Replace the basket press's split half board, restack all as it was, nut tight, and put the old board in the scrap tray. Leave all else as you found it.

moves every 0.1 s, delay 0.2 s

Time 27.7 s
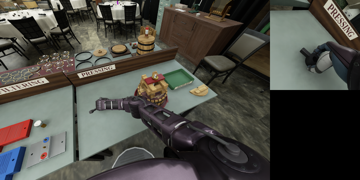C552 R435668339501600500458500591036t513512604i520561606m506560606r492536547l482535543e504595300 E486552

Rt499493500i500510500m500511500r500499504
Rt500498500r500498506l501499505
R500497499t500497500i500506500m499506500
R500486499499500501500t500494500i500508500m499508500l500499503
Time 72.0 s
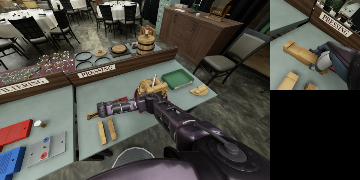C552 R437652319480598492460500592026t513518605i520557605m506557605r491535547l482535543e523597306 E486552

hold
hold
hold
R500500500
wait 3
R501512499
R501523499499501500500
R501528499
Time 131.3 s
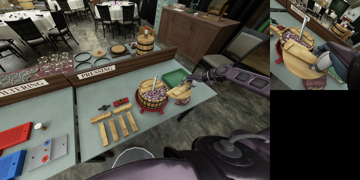C552 R575610344480597488449500586026t513519604i519557605m505557605r492535547l482535543e611550268 E486552

R442518508499507502500
R447526508499506502500
R463530505
R478528503
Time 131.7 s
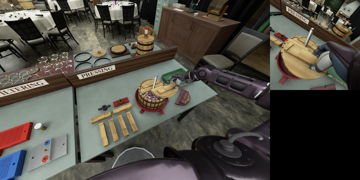C552 R552614346477597489457500590026t513519604i519557605m505557605r492535547l482535543e607559277 E486552

R492518500
hold
hold
R499499499
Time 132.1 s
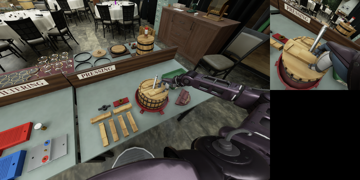C552 R544623347476596488459501591026t513519604i519557605m505557605r492535547l482535543e605564280 E486552

hold
hold
hold
R498499505501501500500
R497500510501501501500
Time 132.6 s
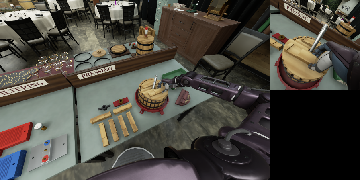C552 R544623347476596489459500591026t513519604i519557605m505557605r492535547l482535543e604564280 E486552

R496502509
R498504504
R499506500501500500500
R499508499
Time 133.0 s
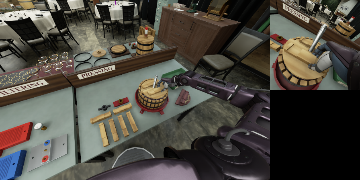C552 R544624350475596489460499592026t513519604i519557605m505557605r492535547l482535543e603566282 E486552

R499510498
R499511499
R499509499
R499507499
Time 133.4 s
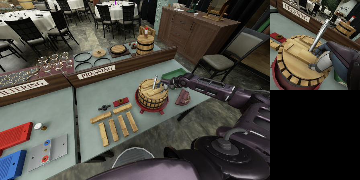C552 R544628350475596490460499592026t513519604i519557605m505557605r492535547l482535543e603567282 E486552

R499504499
R499502499
hold
hold
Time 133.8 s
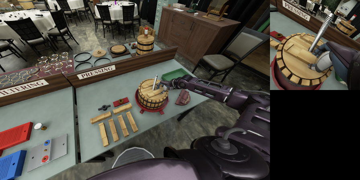C552 R544630350475596490460499592026t513519604i519557605m505557605r492535547l482535543e602568282 E486552

R499500500
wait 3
R499500499t501515496i499492498m500492497
Rt499500500i500499500m500499500
Rt500498500i500502500m500502500
Rt500496500i500504500m500504500
Rt500491500i500511500m500511500r500500501l500500501
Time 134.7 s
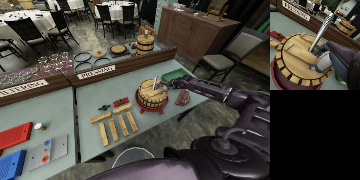C552 R544631350475596490460499592029t513516604i520558605m505558605r492535547l482535543e602568283 E486552

Rt500490500i500512500m500512500r500499505l500498504
Rt500494500i500508500m500508500r500499504l500499503
Rt500499500l501498504
Rr500500502l500500502
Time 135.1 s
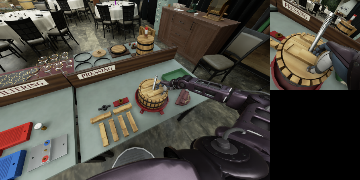C552 R544631350475596490460499592048t513508604i520569605m505569605r492534550l482534545e602568282 E486552

hold
Rl500500501
Rr500500502l500500501
Rr500499502l501499502
Rr500500502
Rr500500502
R499497499t500496500i500504500m500504500
R499487499
R499475498t500497500m500503500
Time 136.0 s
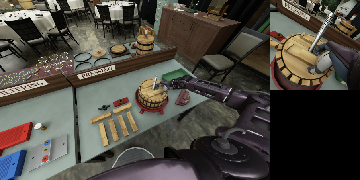C552 R544631350475596490460499592049t513509604i520570605m505570605r492534555l482533550e602568283 E486552

R497468491501498499500
R495469482503495498500
R489475473505489498500
R484485467507485497500
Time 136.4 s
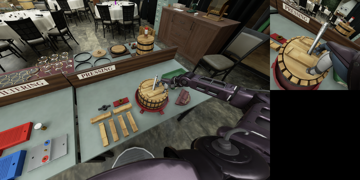C552 R543623349475596490459498591055t512505604i520574605m505573605r492534556l482533550e604565281 E486552

R479495466509482496500
R478502468510482496500
R477506472509481496500
R478508475509481496500
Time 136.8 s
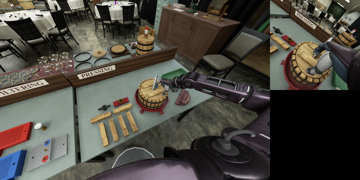C552 R538617338481598497442492581056t512505604i520574605m505573605r492534556l482533550e607559276 E486552

R478510478509481496500
R479511479510481496500
R479512480510481496500
R480512481510481496500
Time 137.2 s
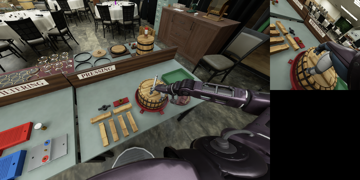C552 R530620329486599505424486563056t512505604i520574605m505573605r492534556l482533550e607561276 E486552

R480513483509481496500e495508508
R480513483509481496500
R480513484510482496500
R480515484510481496500
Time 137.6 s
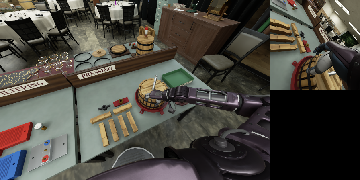C552 R523625322489598515410484540056t512505604i520574605m505573605r492534556l482533550e605565279 E486552

R481515484509482496500
R480515484509481496500
R480515483510481496500
R479516483510481496500
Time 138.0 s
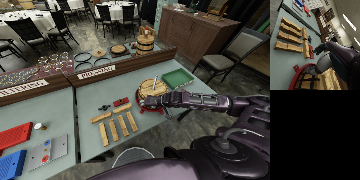C552 R516630316489596524402485515056t512505604i520574605m505573605r492534556l482533550e602571282 E486552

R479517481510481496500
R478519482510482496500
R478522481510481496500
R476526481509482496500
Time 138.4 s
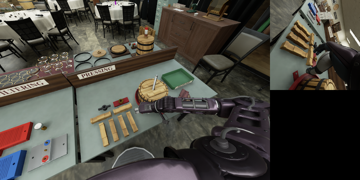C552 R508636310487593534401490489056t512505604i520574605m505573605r492534556l482533550e597578286 E486552

R475532480509483496500
R474537481508486496500
R480536485505491498500
R488530491502496499500
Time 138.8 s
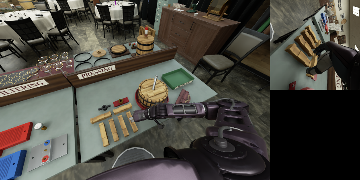C552 R499647303482589542406498466056t512505604i520574605m505573605r492534556l482533550e589588288 E486552

R495519496
hold
hold
hold
